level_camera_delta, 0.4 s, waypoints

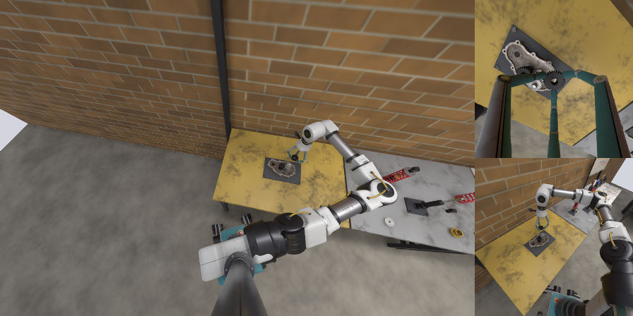R 372 933 468, 0 100 1, 99 0 -10, 39, tips 0 -24 199, 23 13 199, -23 14 199. Base. Camera 1072, -1 90 45, 100 1 0

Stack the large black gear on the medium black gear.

R429493468500521500485t500510497i486493496m514491496 B500500500
